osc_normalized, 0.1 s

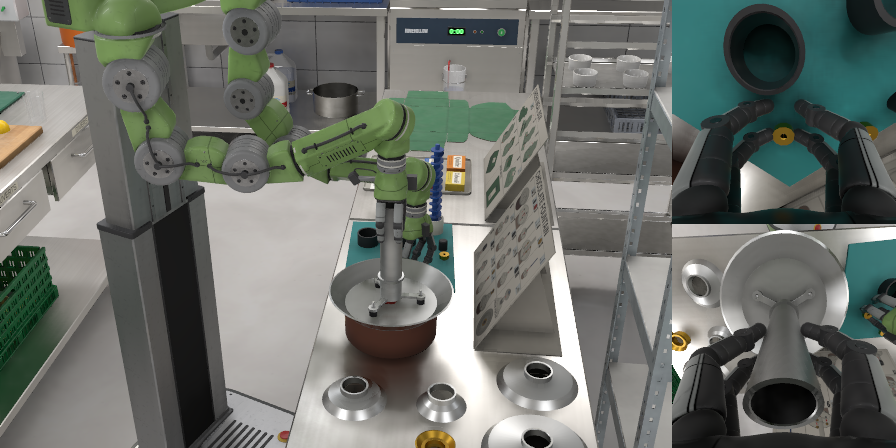R 517 45 269, 1 0 -100, -35 94 0, 35, tips 19 -26 145, 18 26 146, -18 26 146, -18 -25 146. L 452 308 24, 0 0 -100, 39 92 0, 20, tips 18 18 147, 18 -18 146, -18 -18 146, -18 18 146. Base. Camera 1198 -1354 1149, -44 76 -48, 87 49 -3

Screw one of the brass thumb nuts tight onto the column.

[-0.003, -0.003, 0.012, 0.000, 0.000, 0.000, -0.05, -0.001, -0.039, 0.002, 0.000, 0.038, 0.002, 0.000, 0.038, 0.002, 0.000, -0.042, 0.002, -0.001, -0.001, 0.013, 0.000, 0.000, 0.000, 0.68, 0.000, 0.000, 0.000, 0.000, 0.000, 0.000, 0.000, 0.000, 0.000, 0.000, 0.000, 0.000, 0.000, 0.000, 0.000]
